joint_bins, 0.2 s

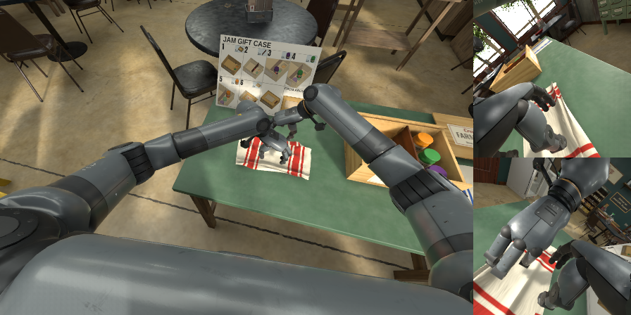R joints 44 34 -42 76 83 -68 -54, 607 -95 78, -2 0 -100, 9 100 0, 59, tips 17 9 123, 27 85 124, 6 84 124, -13 41 66. L joints 44 23 -57 86 72 -61 -40, 515 -74 54, -1 0 -100, 7 100 0, 60, tips 17 -8 124, 27 -85 124, 6 -85 124, -13 -40 66. Torso joints 746. Base. Head 8 58. Camera 119 8 666, 52 7 -85, 14 -99 0

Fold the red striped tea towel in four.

129 116 125 106 128 134 112 158 128 128 128 128 128 128 128 128 128 128 128 128 127 122 125 116 127 133 121 158 128 128 128 128 128 128 128 128 128 128 128 128 128 128 128 128 128 128
